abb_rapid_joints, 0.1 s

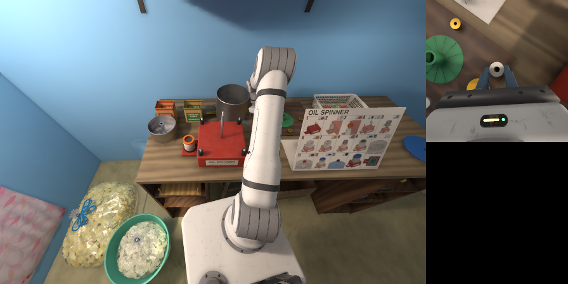R joints 23 48 87 -24 66 -37, 531 -291 47, -42 -23 -88, -47 88 -1, 30. Torso joints 505. Base. Camera -4 132 689, 59 -15 -80, -24 -97 0
MoveAbsJ [23.0,47.9,86.6,-24.3,65.9,-36.8], vmax, fine, tool0;
g_MoveTo 30.1;
Set_torso [505.4];
Set_base [0.0,0.0,0.0];

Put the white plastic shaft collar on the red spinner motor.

MoveAbsJ [22.9,45.4,87.1,-24.1,67.7,-38.0], vmax, fine, tool0;
g_MoveTo 25.2;
